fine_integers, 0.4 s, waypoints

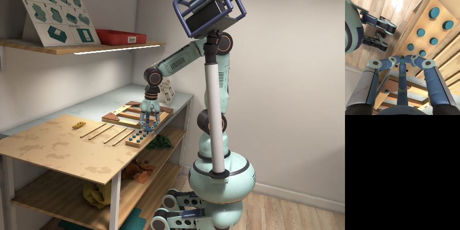R 256 133 59, 0 0 -100, 100 -1 0, 11, tips 0 -14 146, 13 6 146, -11 6 148. Base. Camera -142 1296 534, 23 -92 -31, -95 -27 12
25641,13350,5916,22311,22100,-8,1137,0,-1430,14643,1275,623,14632,-1084,638,14793,0,0,0

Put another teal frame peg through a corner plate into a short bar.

28878,11714,8705,22333,22117,-8,56,0,-1083,14472,880,499,14467,-486,247,14521,4,-5,-2
